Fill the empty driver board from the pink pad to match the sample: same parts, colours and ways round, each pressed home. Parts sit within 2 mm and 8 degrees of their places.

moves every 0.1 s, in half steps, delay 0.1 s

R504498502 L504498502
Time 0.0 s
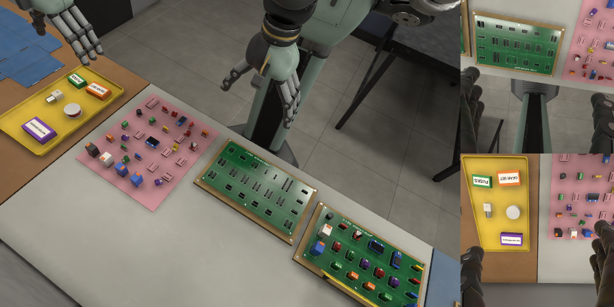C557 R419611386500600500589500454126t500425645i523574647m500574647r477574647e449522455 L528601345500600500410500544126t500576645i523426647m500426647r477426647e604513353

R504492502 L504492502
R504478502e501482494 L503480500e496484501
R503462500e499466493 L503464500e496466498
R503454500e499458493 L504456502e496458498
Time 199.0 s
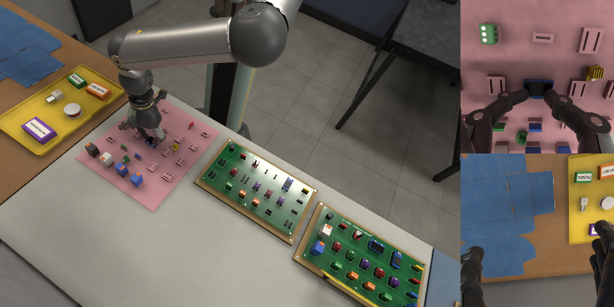C557 R345601434500600500582500443126t500425645i523574647m500574647r477574647e385511498 L462676367504600497585495448017t500517645i523403634m500482646r477404634e522570351

L501498501t500487494i500505504m500519493r500501500
hold
L501496501t500485493i500505503m500521491r500502501
Lt500484493i500502501m500522490r500505503
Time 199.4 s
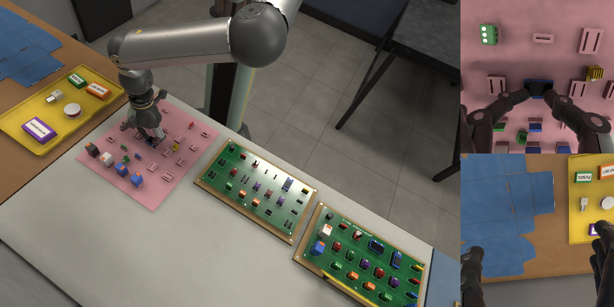C557 R345601434500600500582500443126t500425645i523574647m500574647r477574647e385511498 L462675367504600497585495448016t500517645i523408638m500483646r477408638e522569351

L503496500t500483493m500523490r500506504
Li500503502m500525489r500506503
L503492500t500482492i500504502m500526488r500504502
L501486501t500481491i500505503m500527487r500503502
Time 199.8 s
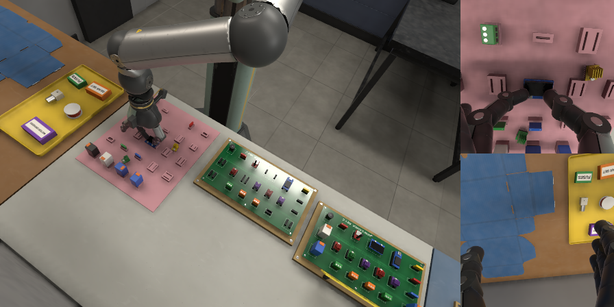C557 R345601434500600500582500443126t500425645i523574647m500574647r477574647e385511498 L462675367504600497585495448016t500516645i523411639m500482646r477414641e522569351

L504478501t500480491m500528486r500503501
L506468500i500504502m500529485r500503502
L514458497500512500500t500479490i500504502m500530485r500503502
L528450493500534500500t500478490m500531484r500503501
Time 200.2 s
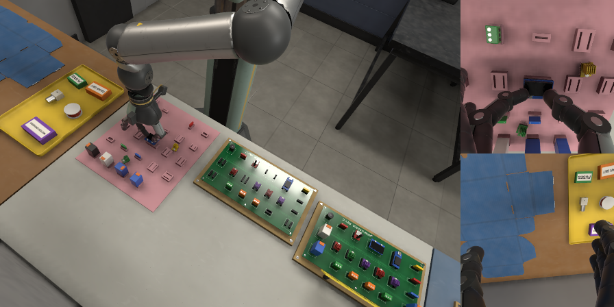C557 R345601434500600500582500443126t500425645i523574647m500574647r477574647e385511498 L462672368504600497585495448016t500516645i523415642m500482646r477417643e523567350

L549448488500560500500t500478489i500504502m500532483r500503501e546448485
L576452483500586500500
L600466477500598500500
L616480471501602499500i500502501r500501501
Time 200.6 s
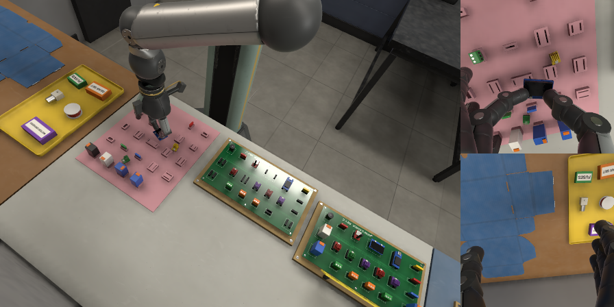C557 R345601434500600500582500443126t500425645i523574647m500574647r477574647e385511498 L470661365502600496563495422016t500516645i523419644m500482646r477421644e534557347

L623488469501602499500
L627494467500602500500e636484508
L619498471500596500500e632490518
L616500471500594500500e633500530
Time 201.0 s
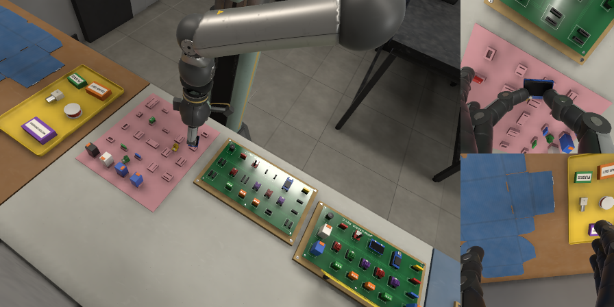C557 R345601434500600500582500443126t500425645i523574647m500574647r477574647e385511498 L495657359499600496492496400016t500516645i523421645m500482646r477421645e563552346

L612500472500592500500e625506538
L608498474500588500500
L608498474499588499500
L602502474499586499500
